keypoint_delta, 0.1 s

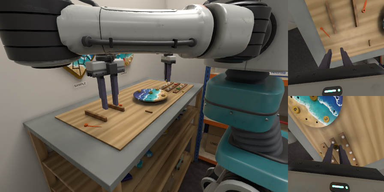R 164 240 992, 0 100 0, -33 -1 94, 23. L -136 214 499, 0 100 0, 68 0 73, 37. Base. Camera 334, -1 35 94, 100 2 0

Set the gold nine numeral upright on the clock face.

R468494456491500520507500477 L500500500 B500500500
